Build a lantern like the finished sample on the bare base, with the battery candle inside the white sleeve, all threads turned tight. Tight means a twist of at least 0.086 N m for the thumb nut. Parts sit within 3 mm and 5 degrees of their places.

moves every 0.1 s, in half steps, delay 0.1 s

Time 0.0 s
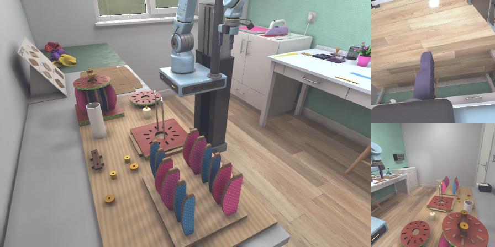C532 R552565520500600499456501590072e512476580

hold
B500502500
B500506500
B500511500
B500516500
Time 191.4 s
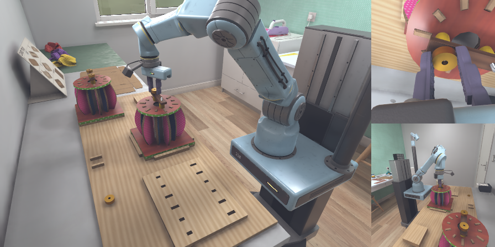C532 R469585442499600500569501428025e523521382

R512500507500612498500e461564457
R512500505500612500500
R512500501502614500500
R512500499502604500500
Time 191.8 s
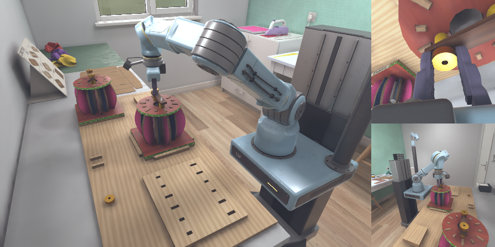C532 R472585443499600500490500400025e515535374

R510500499500580500500
R506500498500550500510
R502500500500524500500
hold
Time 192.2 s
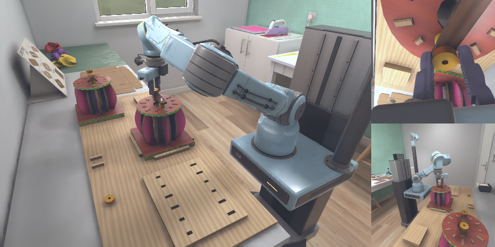C532 R473584443499600500450500414035e512542371

hold
hold
hold
R500500502500474500500
R496500506500444500500
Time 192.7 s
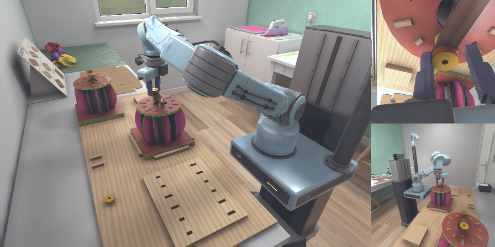C532 R473585443499600500457500410035e512540372

R492500507500416500500
R486500505500396500500
R484498501500386500500e530440534
R484500497500386500500
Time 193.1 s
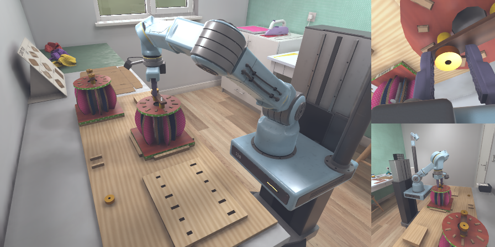C532 R470585444499600500529500404035e518528378

R487500491500386500500
R489498489500388500500
R491500485500388500500
R493500484500388500500
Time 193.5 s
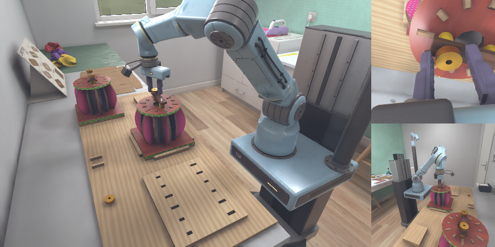C532 R468585442500600500592500461035e526515387

R499498484500386500500e534460540
R501498484500386500500e532464540
R505500484500386500500e531464542
R509500487500388500500e529468542
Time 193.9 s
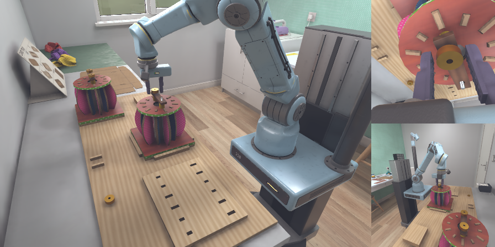C532 R468585439499600500589500545035e533507397

R511500487500384500500e529470542
R513500491500386500500e529474542
R516500495500386500500e528478540
R516500497500386500500
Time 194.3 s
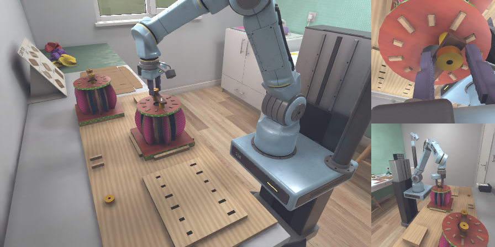C532 R470585436499600500522500598035e539501406

R516500499500390500500
R516500503500392500500
R514500507500392500500
R511500509500396500500
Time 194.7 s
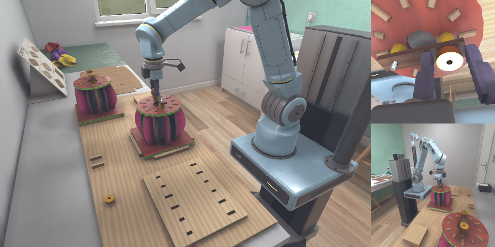C532 R474585437500600500443499582035e543498414

R509498511500396500500
R509498513500396500500
R505500514500396500500
R501500516500400500500
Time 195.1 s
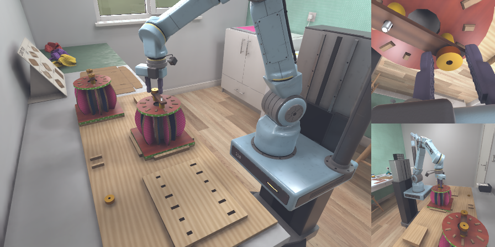C532 R475585440499600501401499516035e546497420

R499502514500406500497e497500512
R495502510498422500500
R494500504498446500500
R494500502500472500500
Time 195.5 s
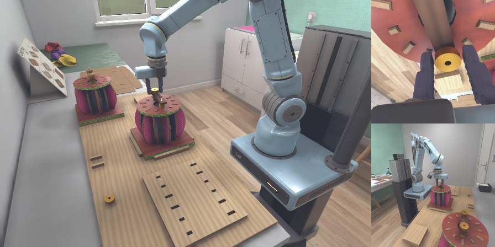C532 R475585442499600500409500459032e545497422

hold
R500500500
hold
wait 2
R500500496500526500490
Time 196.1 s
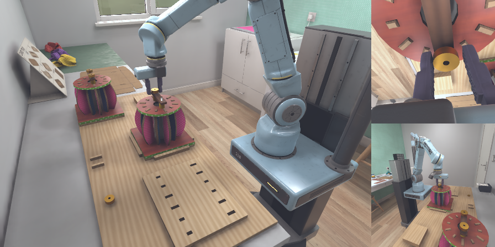C532 R474585442499600500410500455032e545497422

R501500492500556500500
R501500490500580500500
R501500490500596500500
R499500490500602500500
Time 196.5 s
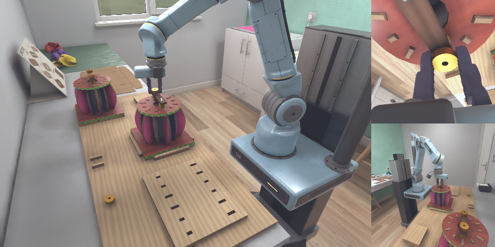C532 R475585440499600500400499501025e545497419

R497500490500604500496
R495500490500606500500
R493500492500608500500e488508467
R492500494500608500500
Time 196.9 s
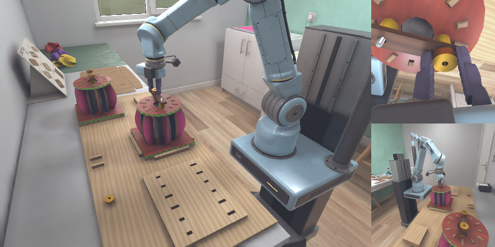C532 R473585438499600500431499572025e543498414

R490500495500610500500
R490500497500610500500
R490500499500610498500
R490500501500612498500e477520458
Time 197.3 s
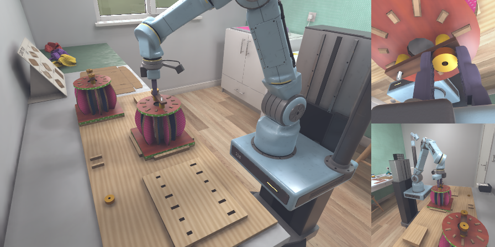C532 R471585437499600500508500600025e539501407

R490500503500614500500e475524454
R492500505500616500500e475526456
R494502508500614500500e471528456
R495502510500614500500e469532454
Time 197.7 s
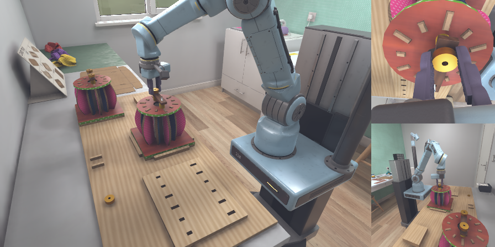C532 R469585439499600500581501558025e534506397

R497502510500616500500e467536454
R499502512500616500500e467542454
R501500512500616500500e465546454
R505500510500614500500e465550454
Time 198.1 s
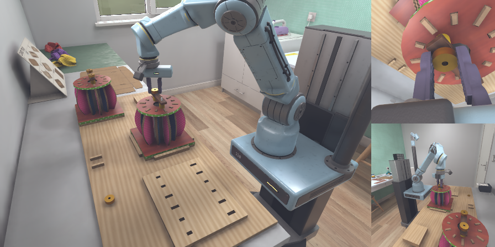C532 R468585441499600501597501475025e527515387

R507500508500614500500e465554456
R509500509500612500500e464556460
R510500507500612500500e464560462
R512500503500614500500e464564464
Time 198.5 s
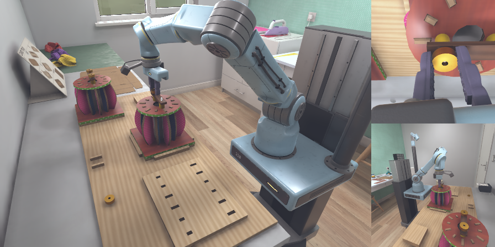C532 R470585443500600500542501409025e519528377

R512500501500612500500e466566466
R512500501500602500500
R510500499500582500500
R506500498502550500510
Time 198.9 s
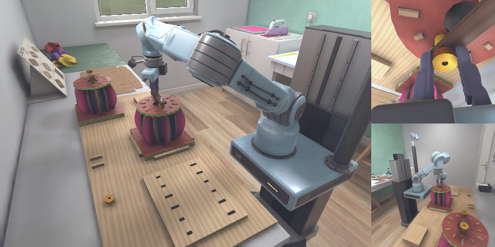C532 R473585443500600500464500407025e513540372

R502500500502522500500
hold
hold
hold
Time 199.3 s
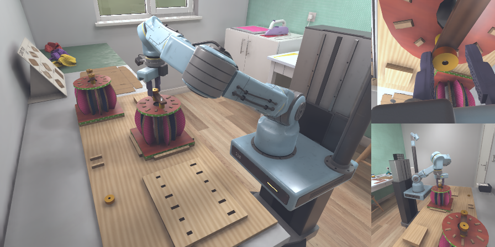C532 R473585443499600501450500414035e512542371

hold
R498500504500474500500
R496500506500444500500
R492500507500416500500
R488500505500396498500
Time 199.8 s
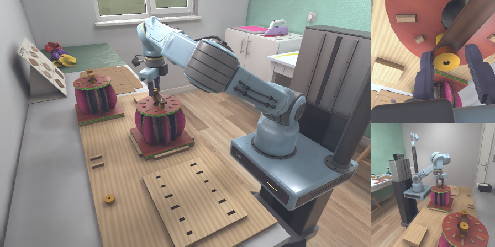C532 R472585444499600501477501403035e515535374

R486500501500388498500
R484500495500386500500e532440536
R487500491500384500500e532444538
R489500489500386500500e533446542
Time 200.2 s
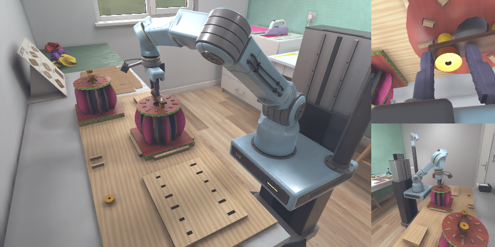C532 R469585444500600501558501419035e522521382

R491498487500388500500e533450544
R493498486500388500500e533454544
R497500484500388500500e531458544
R501500484500386500500e531460544
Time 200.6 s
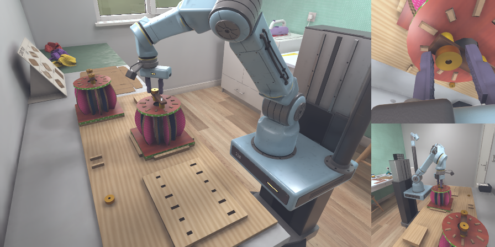C532 R467585441499600501600501492035e529511392

R505500484500386500500e531464544
R509500487500386500500e529468542
R511500487500388500500
R513500489500386500500
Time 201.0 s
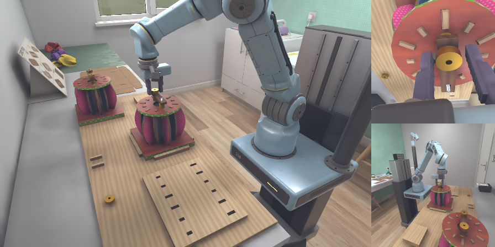C532 R468585437499600500570500572035e536503402

R516498495500386500500
R516500497500384500500
R516500499500390500500
R514500503500392500500
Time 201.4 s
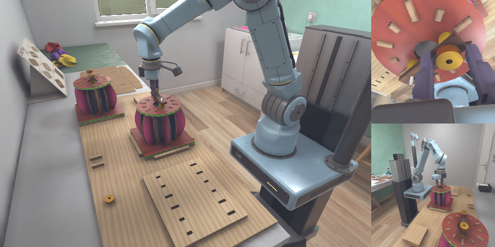C532 R472585436499600500490500599035e542499411

R514500507500394500500e515492523
R513500509500398500500
R511500511500398500500
R509500515500396500500
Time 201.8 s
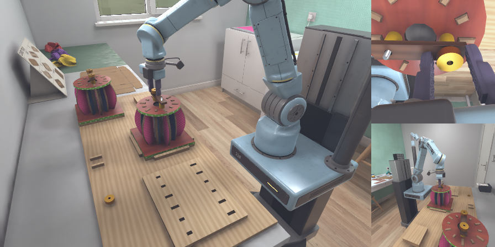C532 R475585438499600500421499561035e545497417

R503500514500398500500
R501500514500400500500
R499500514500406500497
R495500510500422500500
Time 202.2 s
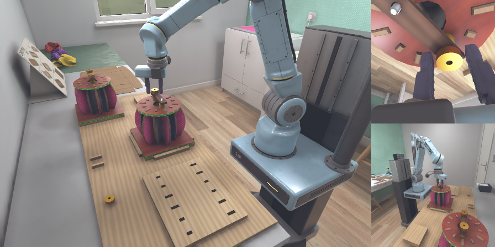C532 R476585441500600501401500489035e545497422

R492500505500444500500
R494500502500470500500
hold
hold
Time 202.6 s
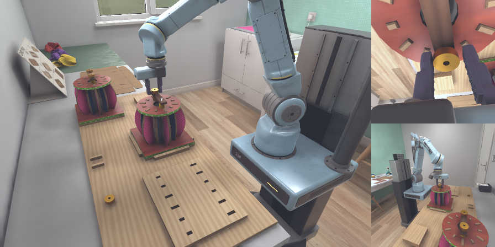C532 R474585442499600501411500455032e545497423

hold
hold
R500500498500526500488
R500500494500554500500
